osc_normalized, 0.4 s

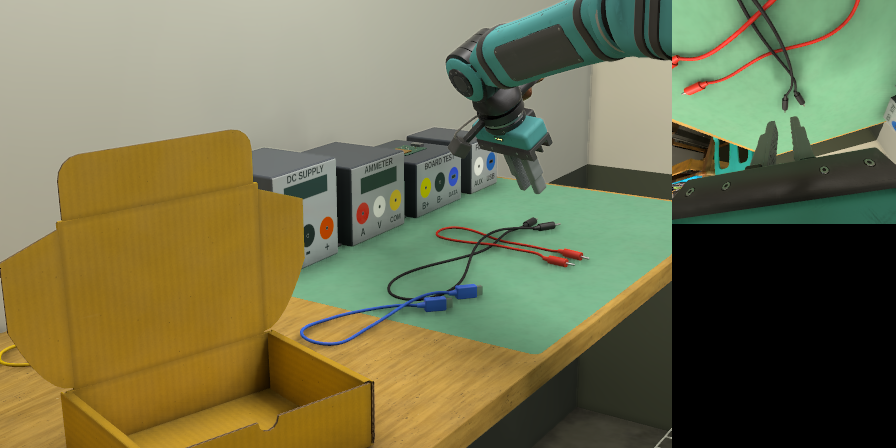R 576 -334 936, -5 -50 -86, 99 -12 1, 19. Base. Camera -362 971 1340, 70 -66 -28, -69 -72 -2

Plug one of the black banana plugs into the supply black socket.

[0.029, -0.070, -0.156, -0.045, 0.012, -0.193, 0.65, 0.000, 0.000, 0.000]
